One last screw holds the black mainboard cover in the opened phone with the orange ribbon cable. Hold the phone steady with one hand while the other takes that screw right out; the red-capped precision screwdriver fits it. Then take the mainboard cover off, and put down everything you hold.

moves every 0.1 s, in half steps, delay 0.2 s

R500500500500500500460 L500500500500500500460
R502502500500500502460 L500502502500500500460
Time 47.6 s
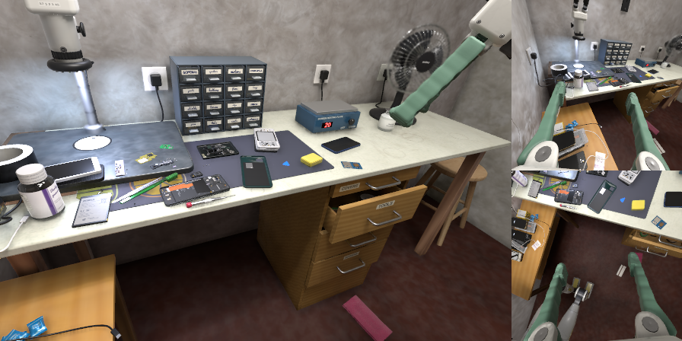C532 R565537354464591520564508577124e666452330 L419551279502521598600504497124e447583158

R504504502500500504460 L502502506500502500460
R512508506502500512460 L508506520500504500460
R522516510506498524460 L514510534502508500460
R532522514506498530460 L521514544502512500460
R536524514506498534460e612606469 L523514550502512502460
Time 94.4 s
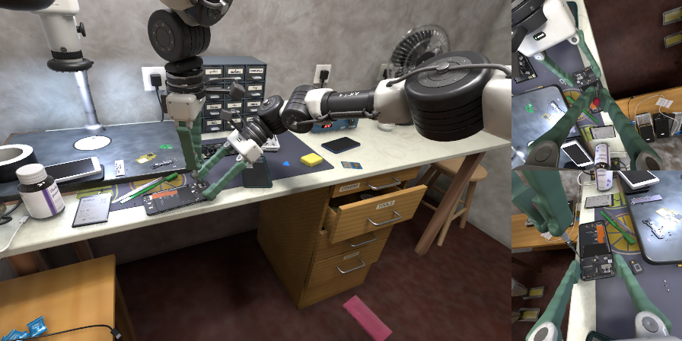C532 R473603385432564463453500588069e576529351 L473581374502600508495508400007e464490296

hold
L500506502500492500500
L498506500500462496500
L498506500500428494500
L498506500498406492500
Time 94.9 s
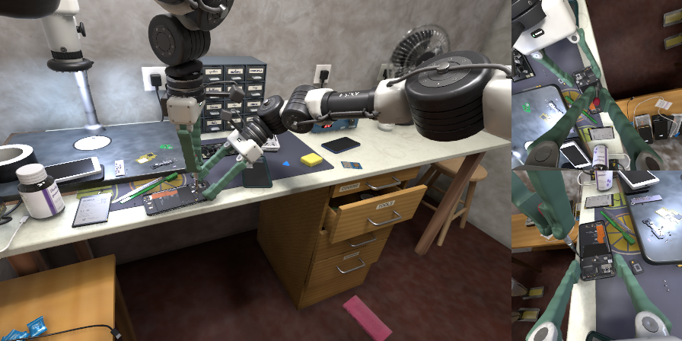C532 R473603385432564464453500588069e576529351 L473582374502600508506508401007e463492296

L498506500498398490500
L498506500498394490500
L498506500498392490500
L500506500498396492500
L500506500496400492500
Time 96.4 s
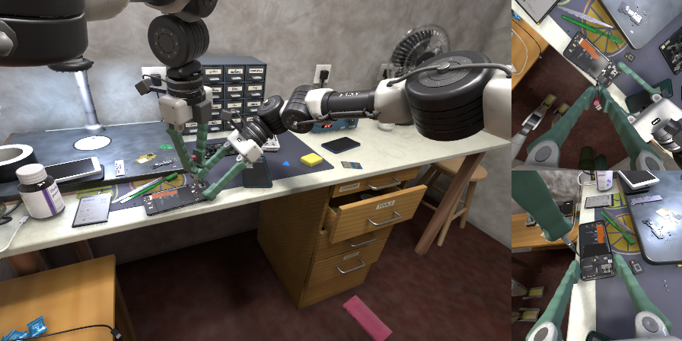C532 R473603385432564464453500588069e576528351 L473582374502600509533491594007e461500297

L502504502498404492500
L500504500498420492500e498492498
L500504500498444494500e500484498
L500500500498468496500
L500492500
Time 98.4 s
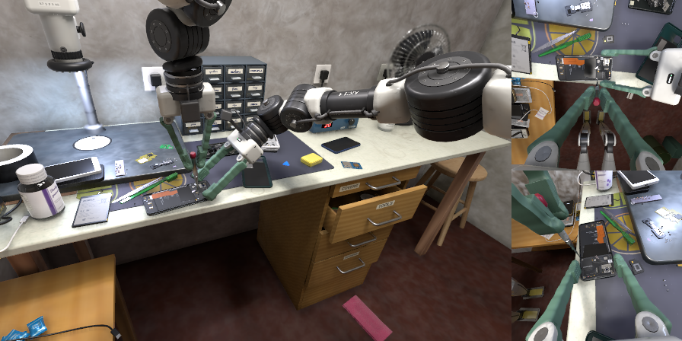C532 R473603385432564463453500588069e576529350 L472580374502600509598496519007e462488295

Re502498502 L500500502502584508500e502506502
L498500502502584508500e502504500
Re502498504 L500502500500586506500e504508502
L498498504500586506500e506504504
Re506498508 L500504500500584508500e502508502
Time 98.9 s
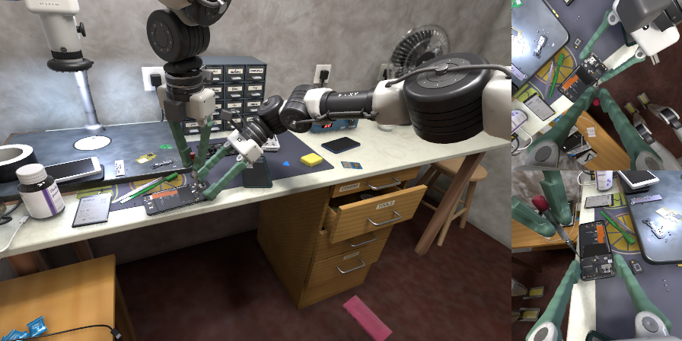C532 R473603385432564463453500588069e575529350 L472580374502600509583503444007e463489296

L500498504502584508500e504502504
L498498504502584506500e504504504
L502506500502584508500e498506502
L502500502502576508500e500502502
L500498502500550504500
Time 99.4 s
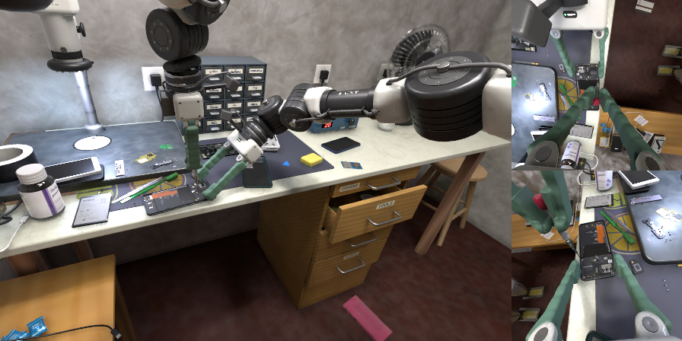C532 R473603385432564463453500588069e576529351 L472580374502600509518508402007e463491296

L500502500500522500500
L500502500500506500500
L498500500500502500500
hold
L500500502
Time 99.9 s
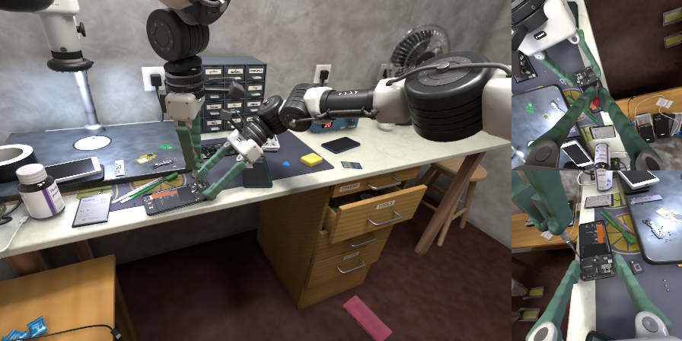C532 R473603385432564463453500588069e576529350 L472580374502600508495508401007e463490296

hold
hold
L500504500
L498504500
L498506502
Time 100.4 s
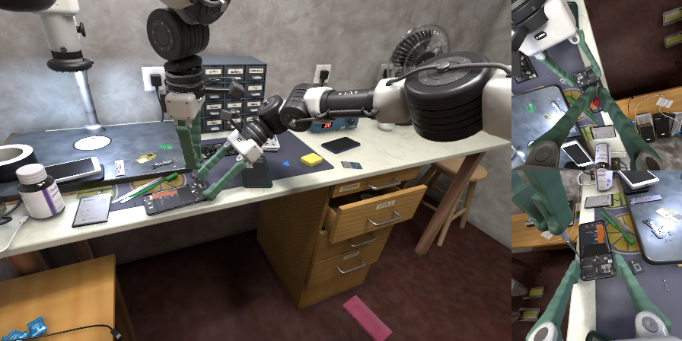C532 R473603385432564463453500588069e576529350 L473580375502600508495509401007e464490296

L498508502
L500510500
L498510500500498500500
L498506500500488500500
L498506500500472498500
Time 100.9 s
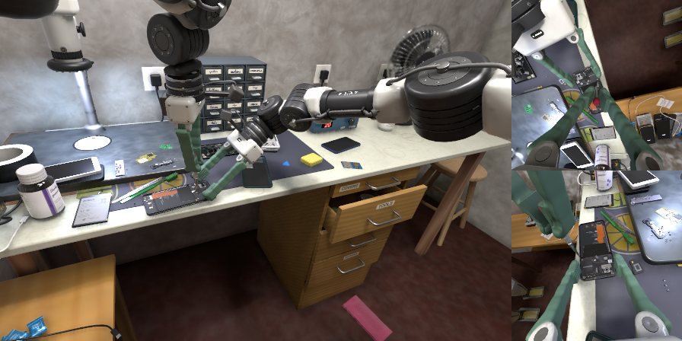C532 R473603385432564463453500588069e576529350 L472582375502600508495509401007e463491296

L498506500498448496500e500504502
L498504500498428494500
L500504500498414492500
L498506498498402492500
L500506498498394490500
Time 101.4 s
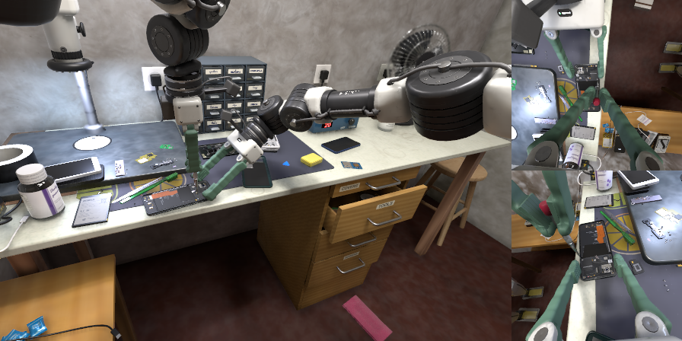C532 R473603385432564464453500588069e576528351 L472582374502600509545507411007e462493297

L500506498498392490500
L500504498498394490500
L500504498496398490500
L502504500496402490500
L502504500498404492500
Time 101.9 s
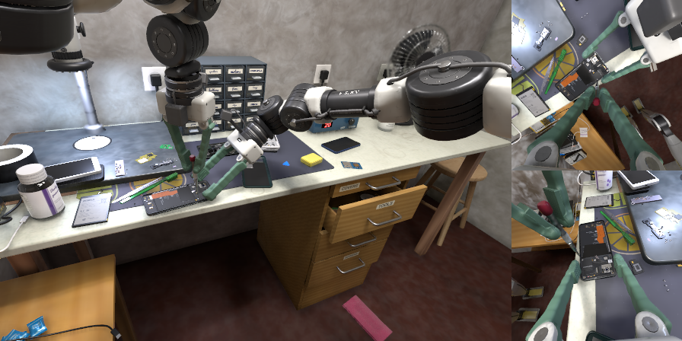C532 R473603385432564464453500588069e576528351 L472582374502600509599499487007e461498297

L502506498498404492500
L502504500498404490500
L502504500496404490500
L502504500496404492500
L504504502498404492500
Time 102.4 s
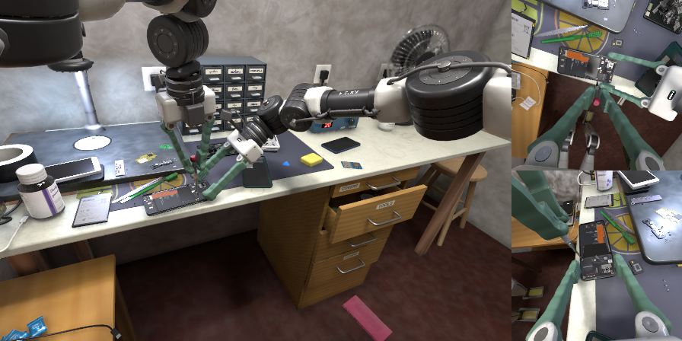C532 R473603385432564464453500588069e576528351 L473582374502600509579493562007e461500297

L502504502498402492500
L502504502498402490500
L502504502498404490500
L500504502498426492500e502490500
L500502502498454496500
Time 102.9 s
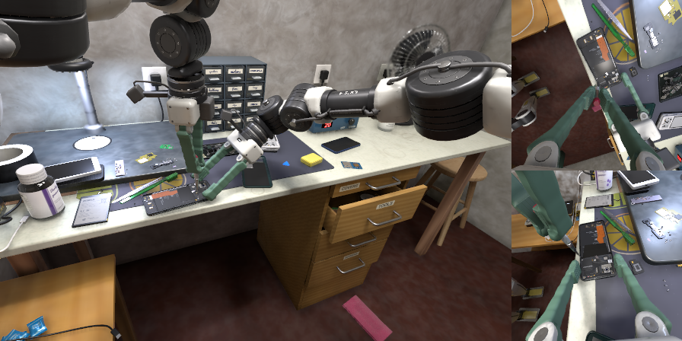C532 R473603385432564464453500588069e576528351 L473582374502600509501491600008e462500297

L500496500498480498500e506486500
L500490500500496500500
L498488502500520502500e502472496
Re500500500 L498494500500544504500e502466494
L500498500502574506500
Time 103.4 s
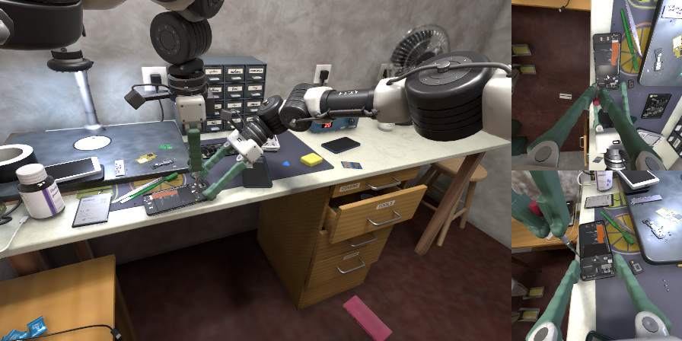C532 R473603385432564463453500588069e577528351 L473580374502600509477492597007e463495297

L498498500504596508500e494468488
Re498500498 L496504496502598508500
L496500500502590506500
L498504500500584506500
L498496504502582508500e504486498
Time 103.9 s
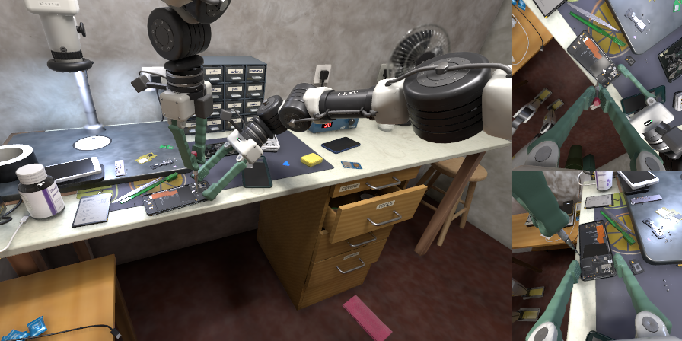C532 R473603385432564464453500588069e576529350 L473581373502600508553492584007e462489295

L498500500502584508500e500500500
L498502500502584508500
L496502502502584506500e498500498
L498500502502584506500e496504500
L498500502502584506500e498506500
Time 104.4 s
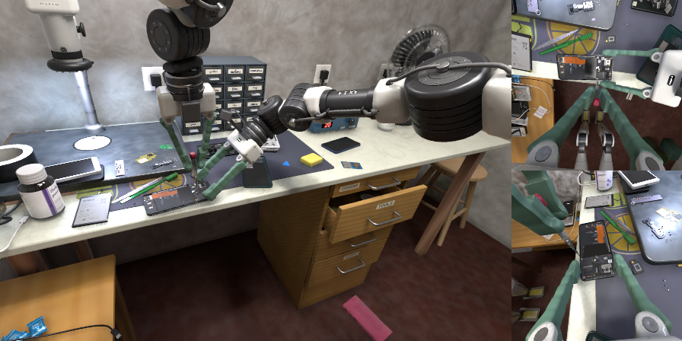C532 R473603385432564463453500588069e576529350 L472580374502600509597496522007e462487295

L498500502502584508500e502506500
L498502502502584508500e502506502
Re500500500 L498502502502584508500e504506504
L498500504502584508500e504508502
Re504498506 L502504502500584508500e506510506
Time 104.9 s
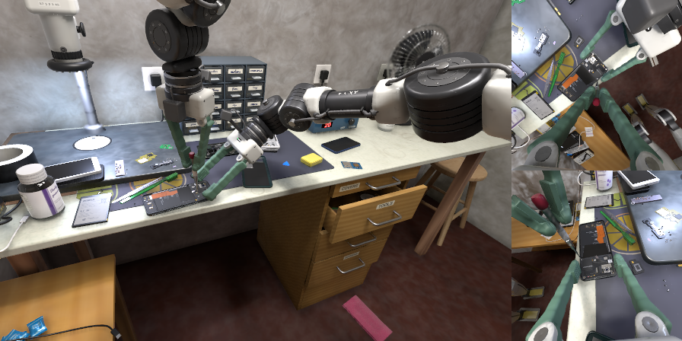C532 R473603385432564463453500588069e575529350 L472580374502600509589502454007e462488295

L500498504502584506500e502508502
Re502500502 L500502502500584506500e502510504
L498498504502582508500e504506502
L502502502500578508500e506508506
Re500498500 L500498504500556506500
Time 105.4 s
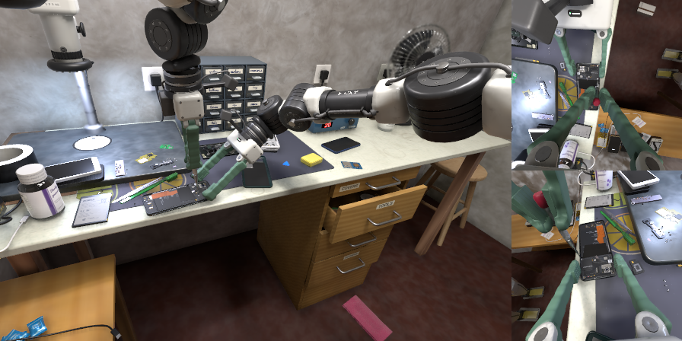C532 R473603385432564463452500588069e576529350 L472581374502600508523508403007e463491296

L500502500500530502500e502506502
L498496502502512500500
hold
hold
hold
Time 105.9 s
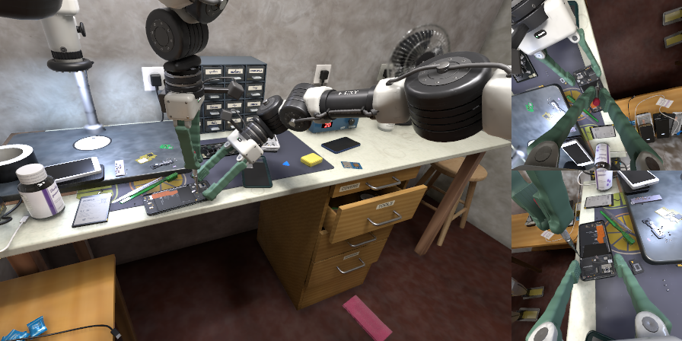C532 R474603385432564463452500588069e576529350 L472580375502600509495509401007e463491296

R504502504 L500498500
R508502510 L500496500
R518502522 L500494502
R524502530 L500494502
R526502534 L498494504500498496500
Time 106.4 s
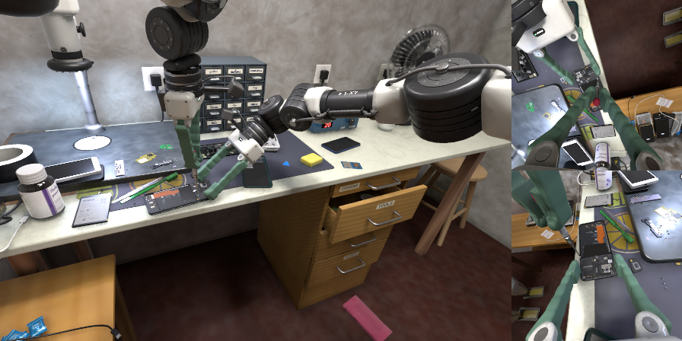C532 R475603387432564463452500588069e576530350 L472579375502600509495509401007e463491296

R522502530 L498496508502496490500
R516502522e484534480 L496496512504494482500e476498492
R512502514502500500510e496516494 L494494514506490476500e466496488
R508500508e502500502 L494492516506488474500e460504486
L496494516506488472500
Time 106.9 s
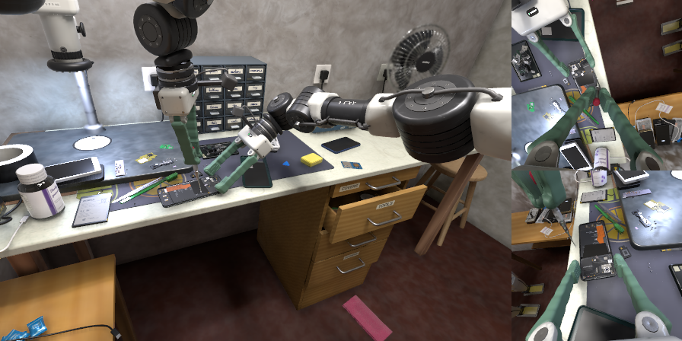C532 R481603393432564463452500588069e572537346 L471578377513599511501511401007e460491295

L496498516506488472500
L496498514506488472500
L498498512506488472500
R500492502e508492508 L500500510506488472500
R500486502e512482516 L500502510508488472500
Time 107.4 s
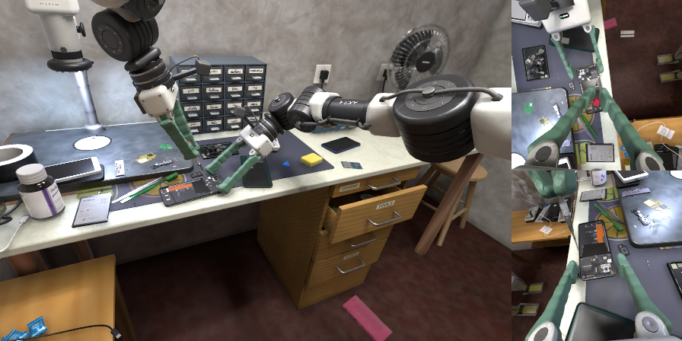C532 R481603394432564464452500588080e573536347 L471577381536592518515514402007e449496292

R500480502e516474518 L502504508506488472500
R500480498498500502500e518476518 L504504508506488470500
R500484496496500504500e520482516 L506504506506488470500
R502484492496498508500e524488518 L506506506508488472500
R500478490494498510500e530486518 L506508504506488472500
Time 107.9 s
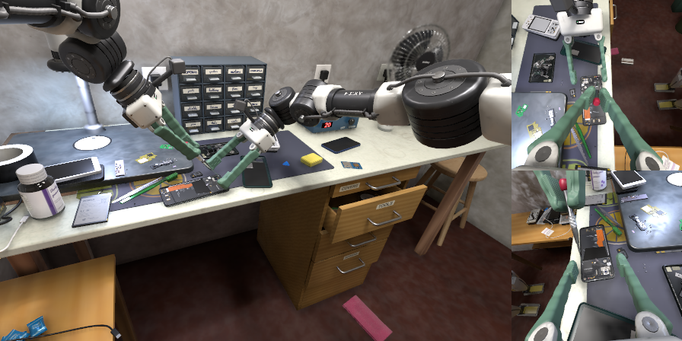C532 R481599394432563463452500588080e577531351 L472577383556578528530513405007e437506286

R502472486492498512500e532488520 L508508504506488472500
R502474484492498514500 L512512502506488472500
R502472488492498514500 L512510502508488472500
R500472486492498514460 L514512500508488472500
R500472486492498512460 L512510500506488474500
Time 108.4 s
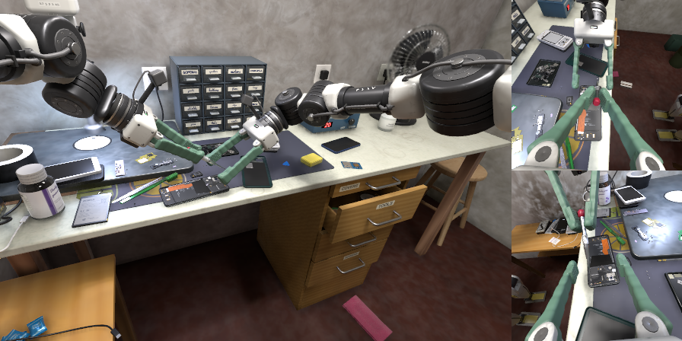C532 R481593391426554459451500587080e584528355 L474580384568563538542509410007e429517280

R502472488492498512460 L510510498504490478500
R502474488492498512460 L508506498502494486500
R502478488494498512461 L504504500502498492500
R502484490496498510500
R502492494
